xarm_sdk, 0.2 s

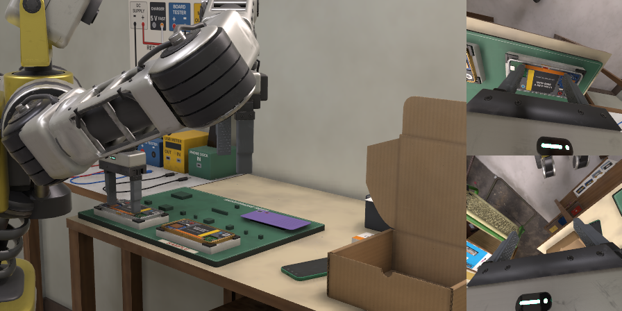R 300 -190 288, 0 0 -100, 0 100 0, 110. L 203 436 51, 0 0 -100, -52 86 0, 76. Base. Camera 50 -1222 521, 23 95 -21, 97 -23 0
right.set_servo_cartesian([300.2, -190.0, 288.0, 180.0, 0.0, 180.0])
right.set_gripper_position(850)
left.set_servo_cartesian([203.1, 436.5, 50.5, -179.9, 0.1, -148.8])
left.set_gripper_position(589)
base.move(0.0, 0.0, 0.0)

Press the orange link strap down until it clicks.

right.set_servo_cartesian([300.3, -190.0, 288.0, 180.0, 0.0, 180.0])
left.set_servo_cartesian([203.2, 436.4, 45.4, -179.9, 0.1, -148.6])
base.move(-0.1, 0.0, 0.0)
